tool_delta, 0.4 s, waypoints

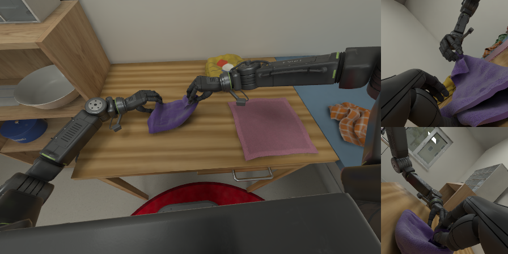R 3 388 359, -57 82 -2, -82 -57 -2, 0, tips 14 33 105, 19 43 106, 2 40 105, -11 38 102, -24 39 92. L -135 455 389, 66 70 28, -65 71 -27, 36, tips 13 -15 105, 18 -64 105, 4 -64 106, -10 -64 102, -23 -66 92. Base. Head -6 57. Camera 1264, 0 84 54, 100 0 0

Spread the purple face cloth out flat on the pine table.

R500500500t502525488i497485493m502493496r500500500l500500500 L500502502500500500488t500494500i500506500m500508499r500505500l500505500 B500500500 E500499
